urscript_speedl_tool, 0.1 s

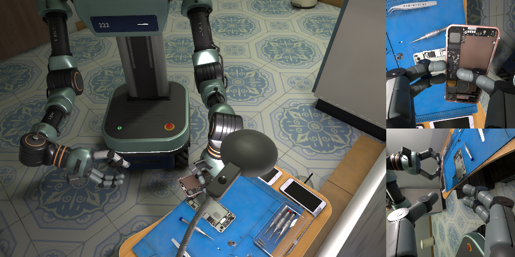R -218 670 479, 91 41 -2, -40 88 -25, 40, tips 0 -29 145, 12 28 146, -12 28 146. L 22 728 458, -21 97 -12, -53 -1 85, 15, tips 0 18 130, 12 -14 131, -12 -14 131. Camera 1211, -1 72 70, 100 2 0

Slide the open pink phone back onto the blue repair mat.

speedl(in_tool([0.000, -0.004, 0.003, 0.00, 0.00, 0.00]), a=5) # right
rq_move(174) # right
set_thumb([0.000, 0.000, 0.000]) # right
set_index([0.000, 0.000, 0.000]) # right
set_middle([0.000, 0.000, 0.000]) # right
speedl(in_tool([-0.073, -0.026, 0.001, 0.02, -0.08, 0.64]), a=5) # left
rq_move(254) # left
set_thumb([0.000, -0.010, -0.008]) # left
set_index([0.000, 0.000, 0.000]) # left
set_middle([0.000, 0.000, 0.000]) # left
